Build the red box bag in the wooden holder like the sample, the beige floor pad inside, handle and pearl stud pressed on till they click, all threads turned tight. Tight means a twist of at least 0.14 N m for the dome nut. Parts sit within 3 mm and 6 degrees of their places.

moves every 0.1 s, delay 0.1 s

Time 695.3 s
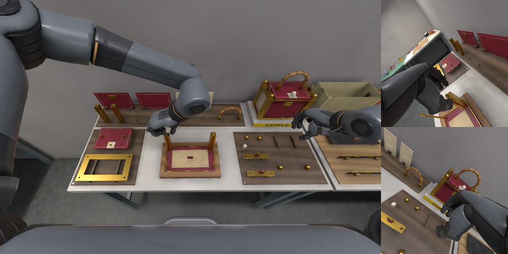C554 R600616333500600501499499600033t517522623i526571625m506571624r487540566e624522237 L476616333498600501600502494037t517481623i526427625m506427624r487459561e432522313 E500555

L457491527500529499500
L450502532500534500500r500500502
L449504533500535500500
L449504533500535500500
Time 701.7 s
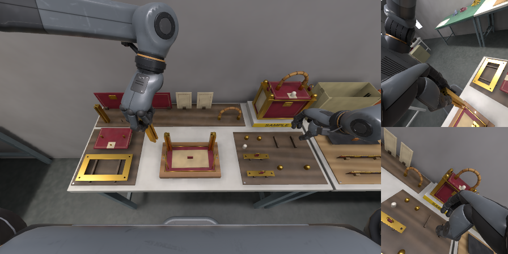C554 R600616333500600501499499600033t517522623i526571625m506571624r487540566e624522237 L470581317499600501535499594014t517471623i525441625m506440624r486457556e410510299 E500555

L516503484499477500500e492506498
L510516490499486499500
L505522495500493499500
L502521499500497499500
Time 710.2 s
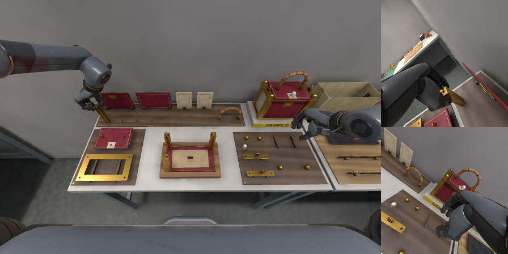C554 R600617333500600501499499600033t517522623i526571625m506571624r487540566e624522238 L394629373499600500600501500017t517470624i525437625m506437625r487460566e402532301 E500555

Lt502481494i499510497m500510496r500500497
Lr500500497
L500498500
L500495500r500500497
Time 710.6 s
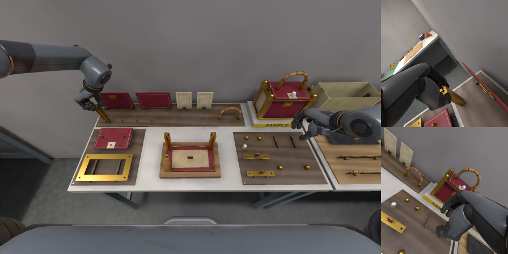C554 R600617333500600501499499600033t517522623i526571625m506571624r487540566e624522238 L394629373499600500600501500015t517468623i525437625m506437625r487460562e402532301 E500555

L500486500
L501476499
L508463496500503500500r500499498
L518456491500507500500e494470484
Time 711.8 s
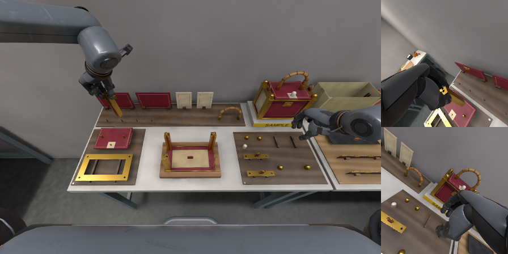C554 R600616333500600501499499600033t517522623i526571625m506571624r487540566e624522237 L428595357499600500591501458015t517468623i525437625m506437624r487458557e397510286 E500555

L553485475499518500500e510487502
L553488474499518500500e513488505
L553490474499518499500e516488507
L554491474499518499500
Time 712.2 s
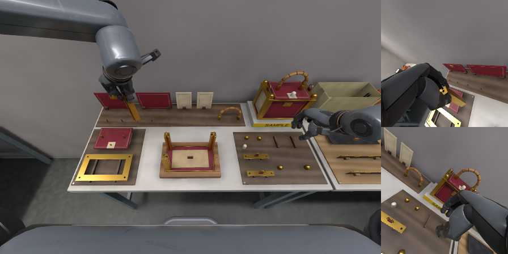C554 R600616333500600501499499600033t517522623i526571625m506571624r487540566e624522238 L450589346499600501576501435015t517468623i525437625m506437624r487458557e401504286 E500555

L554491474500518500500
L554491474500518500500
L554491474500518499500
L553491474499518499500e530488509
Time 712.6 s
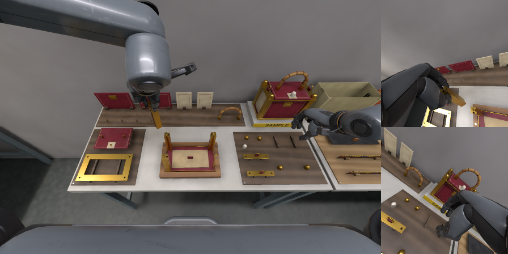C554 R600617333500600501499499600033t517522623i526571625m506571624r487540566e624522238 L474585335499600501556501417015t517468623i525437625m506437624r487458557e411499291 E500555

L553491473499518500500
L554490474500518500500
L554491474500519499500
L553491474500518499500
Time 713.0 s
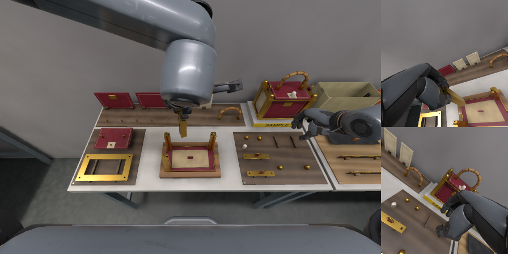C554 R600616333500600501499499600033t517522623i526571625m506571624r487540566e624522238 L497581324498600501532501405015t517468623i525437625m506437624r487458557e425495296 E500555

L548494476500516499500e534494504
L542498480499515499500e531496502
L529508486499511499500e525502504
L517517492500506499500
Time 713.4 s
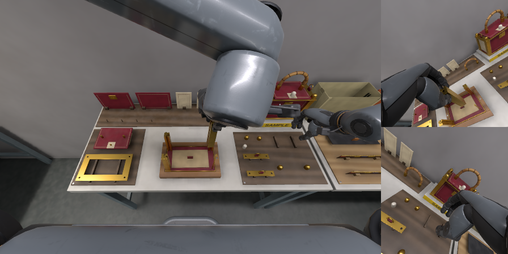C554 R600616333500600501499499600033t517522623i526571625m506571624r487540566e624522238 L518579313499600500507500400015t517468623i525437625m506437624r487458557e440492298 E500555

L507522497
L502521500
L500513500
hold
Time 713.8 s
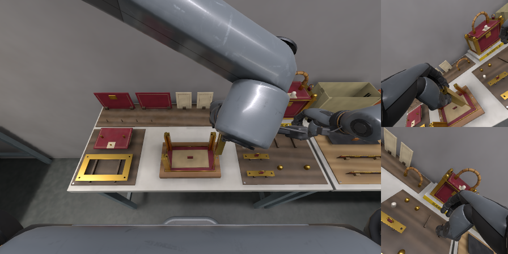C554 R600616333500600501499499600033t517522623i526571625m506571624r487540566e624522237 L523587311499600500502500400015t517468623i525437625m506437624r487458557e447495301 E500555

hold
L499499500
L499499500500501500500
hold
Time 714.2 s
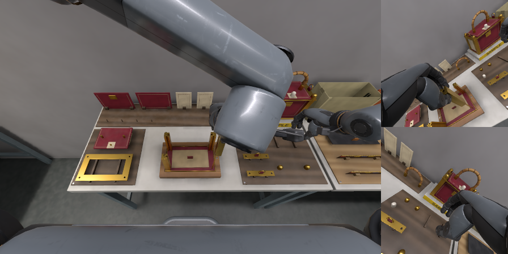C554 R600616333500600501499499600033t517522623i526571625m506571624r487540566e624522238 L523588311500600500502500400015t517468623i525437625m506437624r487458557e448496301 E500555

L499502500501501500500
L499505499503502500500
L499508498503503500500
L499510498502502500500
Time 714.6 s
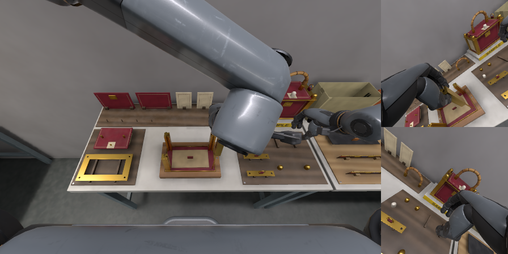C554 R600616333500600501499499600033t517522623i526571625m506571624r487540566e624522237 L523589311500600502500502400015t517468623i525437625m506437624r487458557e448496301 E500555

L499509500
hold
L500501500
hold
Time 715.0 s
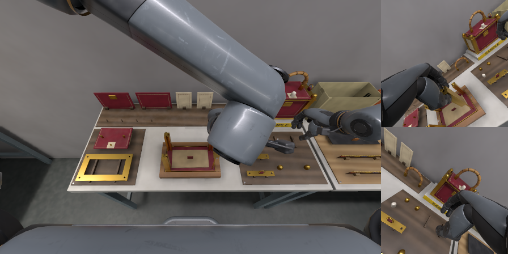C554 R600616333500600501499499600033t517522623i526571625m506571624r487540566e624522237 L522593311500600504498504400015t517468623i525437625m506437624r487458557e450496302 E500555

hold
L500508500
L500518500
L500528500501499501500
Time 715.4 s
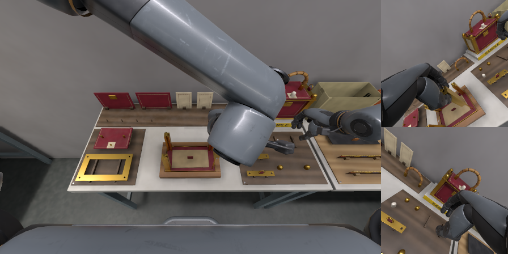C554 R600616333500600501499499600033t517522623i526571625m506571624r487540566e624522238 L522594311500600504498504400015t517468623i525437625m506437624r487458557e451497302 E500555

L500534501
L499538500
L499538499
L500535500501500500500
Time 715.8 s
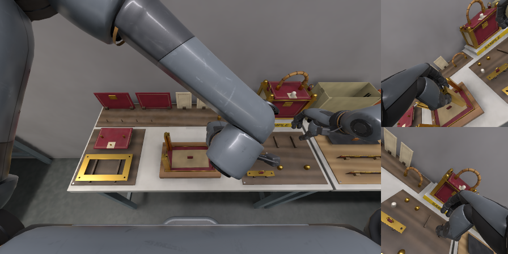C554 R600616333500600501499499600033t517522623i526571625m506571624r487540566e623522237 L522608311498600505499505400015t517468623i525437625m506437625r487458557e458504306 E500555

L500531500
L499523499
L499514499
L499510500
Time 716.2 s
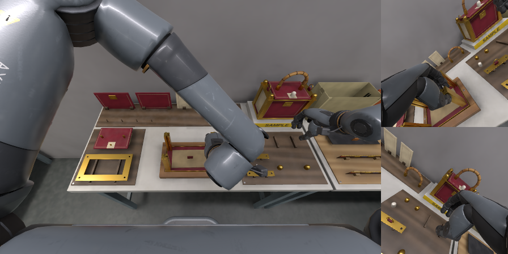C554 R600616333500600501499499600033t517522623i526571625m506571624r487540566e624522237 L522621311498600506499506400015t517468623i525437625m506437625r487458557e465512308 E500555

L500508500t501482494i499511496r500499499
L500505500499500500500
L500502500498500499500
hold
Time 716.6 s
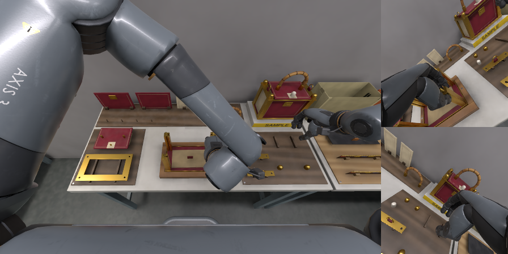C554 R600616333500600501499499600033t517522623i526571625m506571624r487540566e624522237 L522625311498600505498505400015t516468623i525438624m506437625r486457556e467515309 E500555

L500500499500500499500
hold
hold
Lt502486496i499507498m500508497
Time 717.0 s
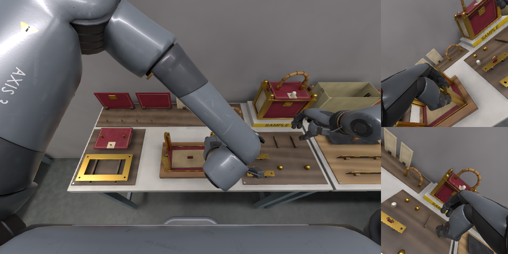C554 R600616333500600501499499600033t517522623i526571625m506571624r487540566e624522237 L522625311500600504499504400015t516469623i525438624m506437625r486457556e466515309 E500555

L500500500500499500500t501495499i500503499m500503499
Lt500501500i500499500m500499500
L500501499500500500500t500501500i500499500
Lt500501500i500498500m500498500
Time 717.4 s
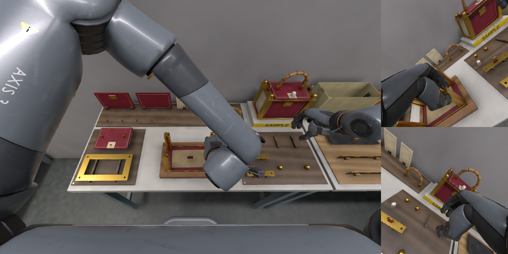C554 R600616333500600501499499600033t517522623i526571625m506571624r487540566e624522238 L523625311500600504499504400018t516470624i525436625m506436625r486457556e466515309 E500555

L499499500t500502500i500498500m500498500
L499490500t500504500i500496500m500496500
L499479501i500497500r500500501
L497467504i500499500m500498500r500501505
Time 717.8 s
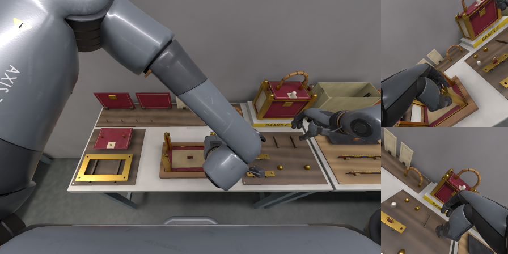C554 R600616333500600501499499600033t517522623i526571625m506571624r487540566e624522237 L522622311500600504499504400024t516473624i525433625m506433625r486457556e465514309 E500555

L492461509t501501500
L481471522502501500500r500501505e467476492
L470487535503501500500r500501505e464485495
L465497542503500500500i500499500r500501505e464492497
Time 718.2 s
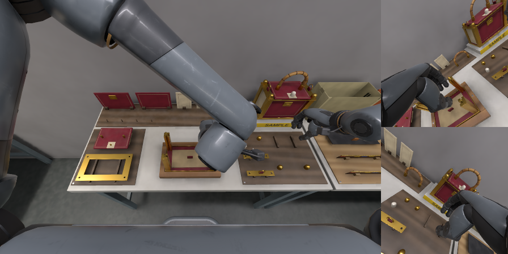C554 R600616333500600501499499600033t517522623i526571625m506571624r487540566e623522238 L517609318500600507498507400026t517474624i525433625m506432625r487458562e455504307 E500555

L464501544503499500500r500501504e466498498
L465503543504499500500
L465503543504500500500
L465502543504500501500
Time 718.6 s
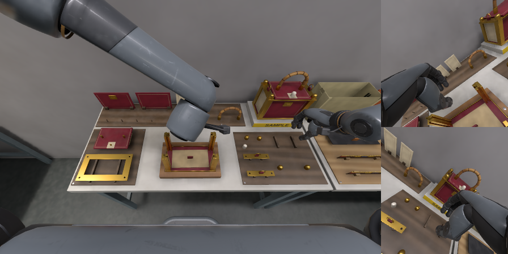C554 R600616333500600501499499600033t517522623i526571625m506571624r487540566e624522237 L501610336500599511499511401026t517474624i525432625m506432625r487460566e440502305 E500555

L464502543504500501500
L465503542504500500500
L465503542504499500500
L465503543504499500500e482505497
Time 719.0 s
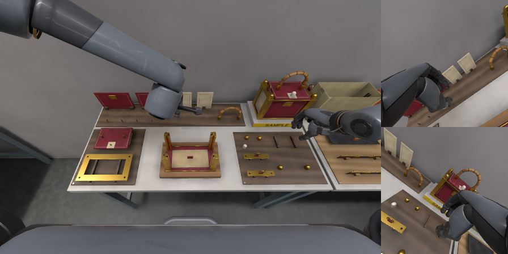C554 R600616333500600501499499600033t517522623i526571625m506571624r487540566e624522237 L486611355499599516499516401026t517474624i525432625m506432625r487460567e427504304 E500555

L465503543504500500500e486506498
L465503542504500500500
L465502543505500500500
L465503543505500500500e481518501
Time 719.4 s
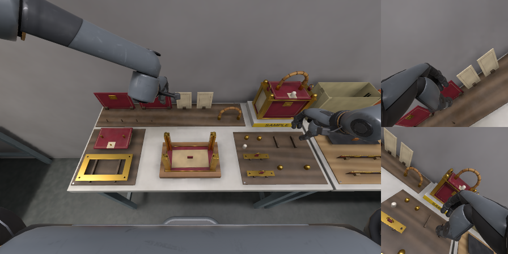C554 R600616333500600501499499600033t517522623i526571625m506571624r487540566e624522237 L471612374499598522499522402026t517474624i525432625m506432625r487460567e421507303 E500555

L466504542504500500500e483520502
L469511536503499500500
L476518529503499500500
L487521517
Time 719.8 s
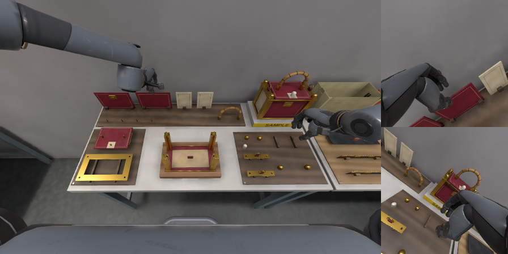C554 R600616333500600501499499600033t517522623i526571625m506571624r487540566e624522237 L457616391499596526499526404026t517474624i525432625m506432625r487460567e415514304 E500555

L496519507
L500511501
hold
hold
